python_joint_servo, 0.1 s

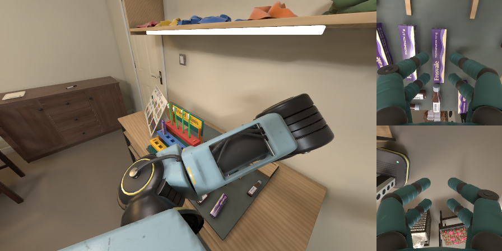R joints 21 115 -20 97 113 -89 72, 364 -527 316, 1 -2 -100, 28 -96 2, 24, tips 19 -20 131, 19 20 131, -19 20 131, -19 -20 131. L joints 114 -8 139 105 -109 -43 35, 399 421 68, -1 0 -100, 39 -92 -1, 28, tips 18 22 131, 19 -22 131, -19 -22 131, -19 23 131. Torso joints 707. Base. Head 70 34. Camera 83 82 646, 28 78 -56, 94 -34 0
right.servo_j([0.364, 2.015, -0.347, 1.698, 1.971, -1.552, 1.261])
right.gripper.move(0.024)
right.move_thumb(0.019, -0.020, 0.131)
right.move_index(0.019, 0.020, 0.131)
right.move_middle(-0.019, 0.020, 0.131)
right.move_ring(-0.019, -0.020, 0.131)
left.servo_j([1.983, -0.141, 2.419, 1.834, -1.897, -0.748, 0.606])
left.gripper.move(0.028)
left.move_thumb(0.018, 0.022, 0.131)
left.move_index(0.019, -0.022, 0.131)
left.move_middle(-0.019, -0.022, 0.131)
left.move_ring(-0.019, 0.023, 0.131)
torso.move(0.707)
base.move(0.000, 0.000, 0.000)
head.move(1.225, 0.595)

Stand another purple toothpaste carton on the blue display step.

right.move_ring(-0.019, -0.021, 0.131)
left.servo_j([1.971, -0.131, 2.425, 1.826, -1.888, -0.739, 0.598])
left.gripper.move(0.032)
left.move_thumb(0.018, 0.025, 0.131)
left.move_index(0.019, -0.025, 0.131)
left.move_middle(-0.019, -0.025, 0.131)
left.move_ring(-0.019, 0.025, 0.131)
